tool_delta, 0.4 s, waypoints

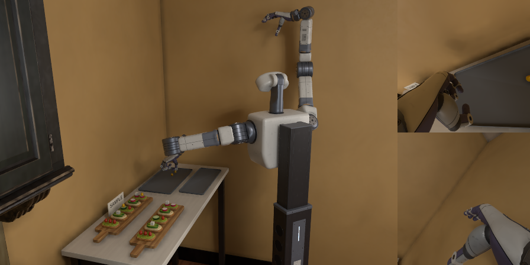R 429 -85 2135, -58 73 38, -59 -69 43, 96, tips 15 -12 123, 21 106 124, 4 106 125, -13 107 122, -28 104 102. L -202 774 2024, 0 100 -1, 100 0 6, 15, tips 17 -26 107, 17 -68 108, 6 -44 74, -10 -40 66, -21 -39 59. Base. Camera 871, -1 25 97, 100 2 0

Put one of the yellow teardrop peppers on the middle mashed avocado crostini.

R500500500 L661508560501500533501t500499500m500500500r500500500l500500500 B500500500
